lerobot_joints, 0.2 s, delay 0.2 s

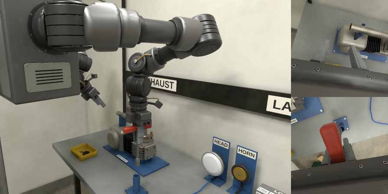R joints 92 26 -121 133 -66 -19 25, 349 -198 225, 0 0 -100, -21 -98 -1, 20. L joints 94 26 -128 137 -70 -62 13, 465 217 267, 63 -7 -77, -11 -99 0, 48. Torso joints 926. Camera -176 -733 561, 71 67 -22, 69 -72 1
{"right_j1.pos": 91.5, "right_j2.pos": 25.6, "right_j3.pos": -120.6, "right_j4.pos": 133.4, "right_j5.pos": -66.1, "right_j6.pos": -19.2, "right_j7.pos": 25.2, "right_grip.pos": 18, "left_j1.pos": 93.7, "left_j2.pos": 26.4, "left_j3.pos": -128.1, "left_j4.pos": 136.6, "left_j5.pos": -70.1, "left_j6.pos": -62.0, "left_j7.pos": 13.3, "left_grip.pos": 44, "t1.pos": 925.9}

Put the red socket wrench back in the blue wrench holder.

{"right_j1.pos": 87.9, "right_j2.pos": 25.7, "right_j3.pos": -123.2, "right_j4.pos": 132.5, "right_j5.pos": -64.7, "right_j6.pos": -23.7, "right_j7.pos": 18.9, "right_grip.pos": 0, "left_j1.pos": 93.7, "left_j2.pos": 26.1, "left_j3.pos": -128.3, "left_j4.pos": 136.7, "left_j5.pos": -70.3, "left_j6.pos": -62.1, "left_j7.pos": 13.8, "left_grip.pos": 44, "t1.pos": 926.0}
